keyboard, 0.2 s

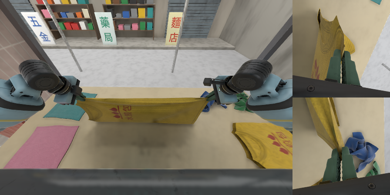R 314 350 347, 1 90 43, 0 -43 90, 5. L -318 351 347, 0 90 43, 0 -43 90, 5. Base. Head 0 45. Camera 1425, 0 71 71, 100 0 0

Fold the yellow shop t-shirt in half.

R> f8 s8 k1 x1 L> f8 s9 k1 z2
